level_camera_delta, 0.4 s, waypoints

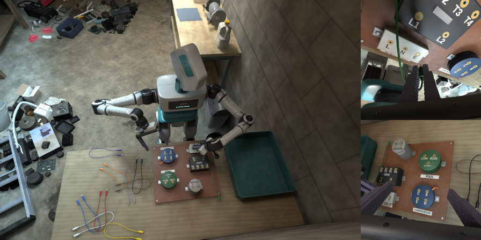R -84 1144 491, 43 82 -38, -90 41 -14, 128. L 179 1300 554, -42 85 30, -65 -5 -76, 11. Base. Camera 1411, 5 86 52, 100 -6 0

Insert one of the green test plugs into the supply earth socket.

R500500500 L500527500503495495489
